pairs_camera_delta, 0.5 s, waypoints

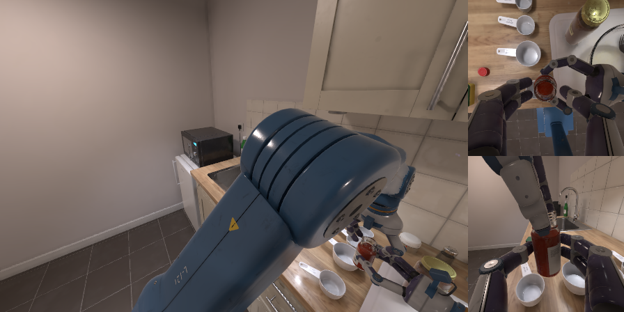R 389 292 456, -48 -29 83, 88 -20 44, 35, tips 0 -25 145, 12 27 146, -12 27 146. L 383 245 440, 25 85 46, 46 32 -83, 43, tips 0 30 145, 12 -30 147, -12 -29 147. Camera 635, -2 -92 -38

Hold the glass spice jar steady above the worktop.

R: position x=+0 y=+0 z=+0 grip=-15 thumb thumb_x=+0 thumb_y=+24 thumb_z=-10 index index_x=+0 index_y=-23 index_z=-7 middle middle_x=+0 middle_y=-19 middle_z=-6 | L: position x=-2 y=-14 z=-1 grip=+17 thumb thumb_x=+0 thumb_y=+9 thumb_z=+0 index index_x=+0 index_y=-8 index_z=+0 middle middle_x=+0 middle_y=-9 middle_z=+0
